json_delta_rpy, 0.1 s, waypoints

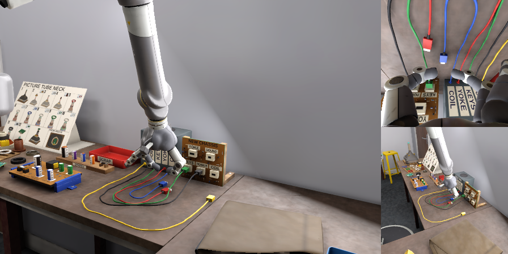R 640 -22 51, 25 10 -96, -22 97 5, 29, tips 0 -27 158, 30 125 156, 0 25 160, -30 125 157. Base. Camera -124 -789 465, 74 63 -23, 66 -75 3

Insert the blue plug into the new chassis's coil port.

{"arm": {"position": {"x": -11.7, "y": 9.8, "z": -4.1}, "rotation": {"roll": 0.1, "pitch": 0.3, "yaw": 0.2}, "thumb": {"thumb_x": 0.0, "thumb_y": 0.1, "thumb_z": 0.1}, "index": {"index_x": 0.0, "index_y": 0.2, "index_z": -0.7}, "middle": {"middle_x": 0.0, "middle_y": 0.1, "middle_z": -0.1}, "ring": {"ring_x": 0.0, "ring_y": 0.5, "ring_z": -0.7}}, "base": {"forward": 0.3, "left": 0.0, "turn_left": 0.1}}
